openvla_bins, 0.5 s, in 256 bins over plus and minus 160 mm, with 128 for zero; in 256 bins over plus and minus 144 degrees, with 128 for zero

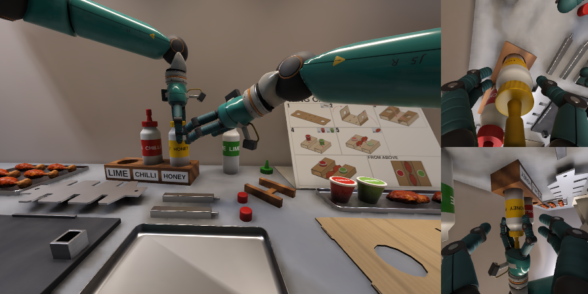R -44 -34 381, -71 33 62, -62 14 -77, 82, tips 0 -50 145, 12 49 147, -12 49 147. L -124 -33 447, 1 98 19, 24 18 -95, 75, tips 0 46 145, 12 -45 147, -12 -46 146. Base. Head 37 11. Camera 190, 0 -98 -19

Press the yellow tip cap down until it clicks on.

134 126 124 128 128 128 166 128 128 128 128 128 128 128 128 128 127 129 128 128 128 128 152 128 128 128 128 128 128 128 128 128 128 128 128 128 128
